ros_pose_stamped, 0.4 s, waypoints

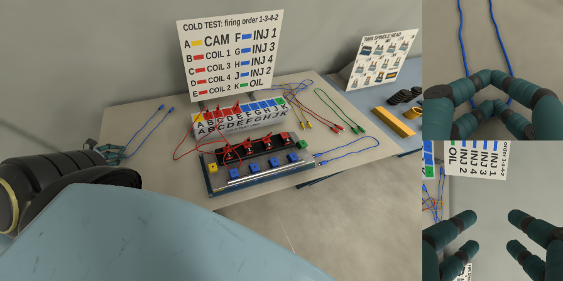R 509 -290 1238, 70 69 -21, 8 21 97, 30, tips 19 -23 131, 19 23 131, -19 23 131, -19 -23 131. L 204 496 848, 75 -15 -64, -20 -98 0, 0, tips 19 3 129, 19 -6 131, -19 -4 130, -19 5 132. Base. Head 25 58. Camera 113 28 1391, 48 22 -85, 42 -91 0
right_pose: {position: {x: 0.5092, y: -0.2896, z: 1.2382}, orientation: {x: 0.267, y: 0.730, z: 0.569, w: 0.269}}
right_gripper: {position: 0.0304}
right_thumb: {thumb_x: 0.0186, thumb_y: -0.0234, thumb_z: 0.1309}
right_index: {index_x: 0.0186, index_y: 0.0231, index_z: 0.1312}
right_middle: {middle_x: -0.0186, middle_y: 0.0231, middle_z: 0.1312}
right_ring: {ring_x: -0.0186, ring_y: -0.0231, ring_z: 0.1312}
left_pose: {position: {x: 0.2041, y: 0.4960, z: 0.8478}, orientation: {x: 0.902, y: -0.093, z: 0.420, w: 0.041}}
left_gripper: {position: 0.0000}
left_thumb: {thumb_x: 0.0185, thumb_y: 0.0029, thumb_z: 0.1293}
left_index: {index_x: 0.0186, index_y: -0.0061, index_z: 0.1309}
left_middle: {middle_x: -0.0186, middle_y: -0.0043, middle_z: 0.1300}
left_ring: {ring_x: -0.0186, ring_y: 0.0046, ring_z: 0.1317}
base: {forward: 0.0000, left: 0.0000, turn_left: 0.000}
head: {pan: 0.430, tilt: 1.013}

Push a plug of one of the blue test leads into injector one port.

right_pose: {position: {x: 0.5092, y: -0.2897, z: 1.2379}, orientation: {x: 0.267, y: 0.730, z: 0.569, w: 0.269}}
right_gripper: {position: 0.0301}
right_thumb: {thumb_x: 0.0186, thumb_y: -0.0231, thumb_z: 0.1302}
right_index: {index_x: 0.0186, index_y: 0.0227, index_z: 0.1313}
right_middle: {middle_x: -0.0186, middle_y: 0.0227, middle_z: 0.1313}
right_ring: {ring_x: -0.0186, ring_y: -0.0227, ring_z: 0.1313}
left_pose: {position: {x: 0.1568, y: 0.4576, z: 0.8480}, orientation: {x: 0.893, y: -0.165, z: 0.412, w: 0.076}}
left_thumb: {thumb_x: 0.0185, thumb_y: -0.0231, thumb_z: 0.1113}
left_index: {index_x: 0.0186, index_y: 0.0335, index_z: 0.0962}
left_middle: {middle_x: -0.0186, middle_y: 0.0335, middle_z: 0.0973}
left_ring: {ring_x: -0.0186, ring_y: -0.0373, ring_z: 0.0947}
base: {forward: -0.0001, left: 0.0001, turn_left: 0.000}
